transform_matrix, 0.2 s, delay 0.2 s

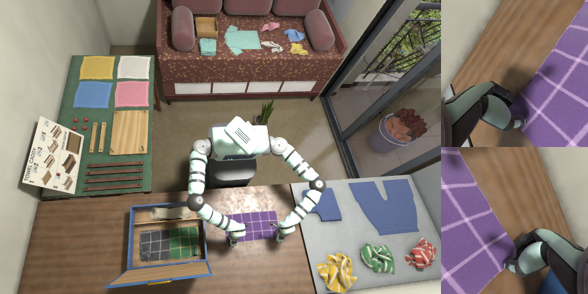R 558 -82 27, -40 -26 -88, 90 7 -42, 12, tips 13 29 104, 18 56 105, 3 52 105. L 559 217 26, -42 11 -90, -90 8 43, 17, tips 13 -25 105, 19 -54 106, 3 -54 106. Base. Camera 715 -296 1580, -44 13 -89, 10 99 9
right matrix: -0.166 0.903 -0.395 0.558 0.964 0.065 -0.256 -0.082 -0.206 -0.424 -0.882 0.027; gripper: 0.012; thumb: 0.013 0.029 0.104; index: 0.018 0.056 0.105; middle: 0.003 0.052 0.105
left matrix: -0.118 -0.900 -0.420 0.559 -0.991 0.080 0.107 0.217 -0.063 0.429 -0.901 0.026; gripper: 0.017; thumb: 0.013 -0.025 0.105; index: 0.019 -0.054 0.106; middle: 0.003 -0.054 0.106
base: 0.000 0.000 0.000

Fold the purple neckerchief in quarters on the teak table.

right matrix: -0.166 0.904 -0.395 0.562 0.964 0.065 -0.256 -0.082 -0.206 -0.423 -0.882 0.027; gripper: 0.027; thumb: 0.013 0.019 0.104; index: 0.018 0.059 0.105; middle: 0.003 0.060 0.105
left matrix: -0.118 -0.900 -0.419 0.562 -0.991 0.080 0.107 0.216 -0.063 0.428 -0.902 0.025; gripper: 0.027; thumb: 0.013 -0.019 0.105; index: 0.018 -0.060 0.105; middle: 0.004 -0.059 0.105
